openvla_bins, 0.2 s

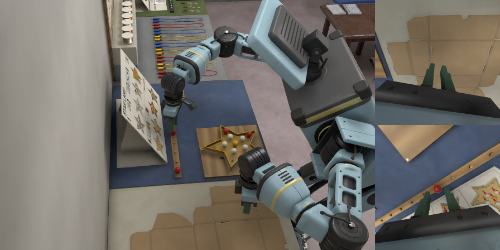R -58 2 1740, -2 75 66, -24 64 -73, 35. L 188 260 1376, -1 74 67, -13 66 -74, 16. Base. Camera 1222, 1 -74 -67

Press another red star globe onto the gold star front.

127 137 135 128 128 128 80 128 128 128 128 128 128 38 128 128 128
